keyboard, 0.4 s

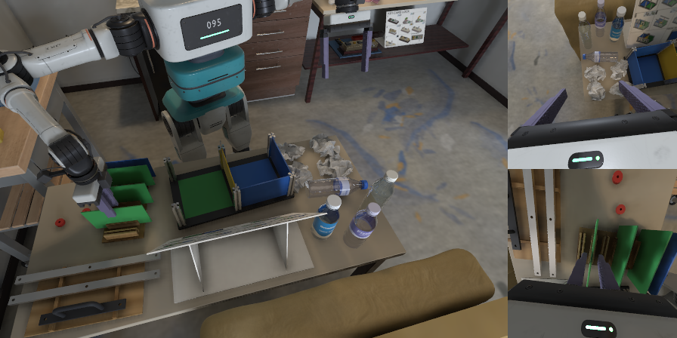R -422 738 427, -1 100 0, -15 0 99, 27. L 296 507 800, 12 90 -42, -96 0 -28, 128. Base. Camera 1616, 1 79 62, 100 -1 0

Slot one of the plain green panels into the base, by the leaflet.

R> f18 e1 x27
